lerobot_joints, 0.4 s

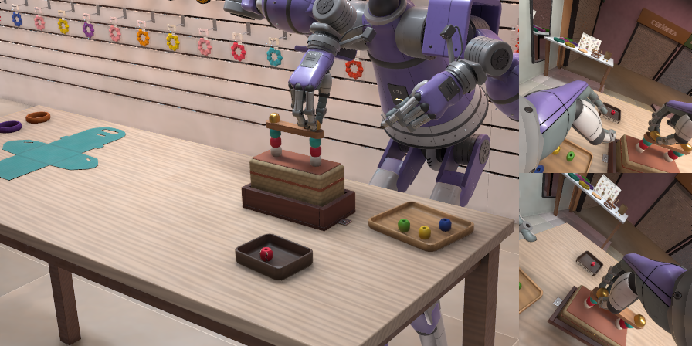R joints 145 5 -95 89 75 -83 84, 543 107 204, -1 0 -100, 100 3 -1, 14, tips 15 33 124, 24 62 126, 6 61 125, -10 42 58. L joints 47 56 16 125 73 -70 69, 512 260 226, 30 -76 -57, -93 -37 0, 22, tips 15 -21 124, 15 -73 125, 6 -43 74, -10 -40 66. Torso joints 324. Base. Camera 1856 1077 736, -71 -60 -36, -63 77 -5
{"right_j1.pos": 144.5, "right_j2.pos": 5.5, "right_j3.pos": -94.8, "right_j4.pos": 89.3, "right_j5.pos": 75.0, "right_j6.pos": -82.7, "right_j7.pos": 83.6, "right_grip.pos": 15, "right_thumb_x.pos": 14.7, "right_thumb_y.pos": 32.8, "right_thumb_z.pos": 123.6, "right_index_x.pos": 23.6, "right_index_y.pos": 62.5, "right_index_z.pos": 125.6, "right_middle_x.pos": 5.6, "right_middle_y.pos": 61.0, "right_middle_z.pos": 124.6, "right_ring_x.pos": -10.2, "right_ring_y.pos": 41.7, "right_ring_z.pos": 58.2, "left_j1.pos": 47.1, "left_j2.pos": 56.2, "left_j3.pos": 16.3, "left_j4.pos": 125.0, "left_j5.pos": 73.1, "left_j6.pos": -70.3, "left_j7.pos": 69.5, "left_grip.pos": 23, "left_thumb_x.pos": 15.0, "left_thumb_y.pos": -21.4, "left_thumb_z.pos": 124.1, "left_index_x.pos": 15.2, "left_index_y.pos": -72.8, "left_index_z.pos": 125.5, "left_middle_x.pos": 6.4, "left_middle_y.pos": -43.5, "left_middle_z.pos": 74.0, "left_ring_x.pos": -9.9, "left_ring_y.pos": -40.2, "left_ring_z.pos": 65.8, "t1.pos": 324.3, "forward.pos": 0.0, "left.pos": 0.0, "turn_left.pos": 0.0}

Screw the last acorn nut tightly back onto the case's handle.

{"right_j1.pos": 144.3, "right_j2.pos": -8.7, "right_j3.pos": -95.7, "right_j4.pos": 71.0, "right_j5.pos": 79.2, "right_j6.pos": -104.4, "right_j7.pos": 112.7, "right_grip.pos": 0, "right_thumb_x.pos": 15.6, "right_thumb_y.pos": 36.3, "right_thumb_z.pos": 122.6, "right_index_x.pos": 23.5, "right_index_y.pos": 60.5, "right_index_z.pos": 124.6, "right_middle_x.pos": 5.6, "right_middle_y.pos": 59.1, "right_middle_z.pos": 124.1, "right_ring_x.pos": -10.2, "right_ring_y.pos": 42.1, "right_ring_z.pos": 56.2, "left_j1.pos": 47.1, "left_j2.pos": 56.2, "left_j3.pos": 16.2, "left_j4.pos": 125.1, "left_j5.pos": 73.0, "left_j6.pos": -70.3, "left_j7.pos": 69.6, "left_grip.pos": 23, "left_thumb_x.pos": 15.3, "left_thumb_y.pos": -21.5, "left_thumb_z.pos": 124.1, "left_index_x.pos": 15.2, "left_index_y.pos": -72.0, "left_index_z.pos": 125.4, "left_middle_x.pos": 6.4, "left_middle_y.pos": -43.6, "left_middle_z.pos": 74.2, "left_ring_x.pos": -9.9, "left_ring_y.pos": -40.0, "left_ring_z.pos": 65.4, "t1.pos": 324.6, "forward.pos": 0.0, "left.pos": 0.1, "turn_left.pos": 0.0}
